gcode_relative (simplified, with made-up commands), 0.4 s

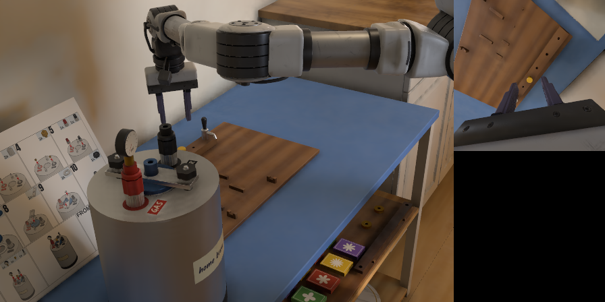R 832 -58 159, -1 0 -100, 82 57 -1, 47. Base. Camera 215 1001 776, 36 -78 -51, -92 -39 -5

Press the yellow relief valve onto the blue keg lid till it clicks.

G91 G1 X11.6 Y-30.9 Z-56.7 A0.1 B0.4 C-5.6 S47.0
